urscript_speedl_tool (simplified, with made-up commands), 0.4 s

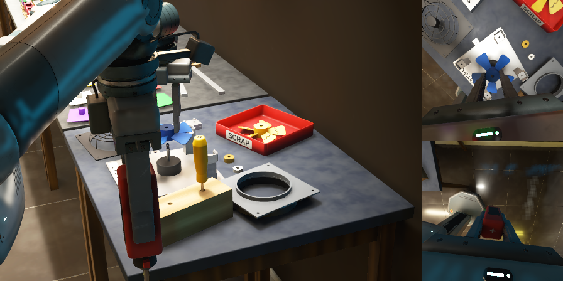R -96 419 685, 1 100 0, 23 0 -97, 42. L -128 650 1483, 0 100 0, 100 0 -9, 38. Base. Camera 777, -1 42 91, 100 3 0

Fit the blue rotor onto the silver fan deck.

right: speedl(in_tool([0.001, 0.000, 0.000, 0.00, 0.00, 0.00]), a=5)
right: rq_move(193)
left: speedl(in_tool([0.001, 0.000, 0.013, 0.00, 0.00, 0.00]), a=5)
left: rq_move(253)
set_base([0.000, 0.000, 0.000])
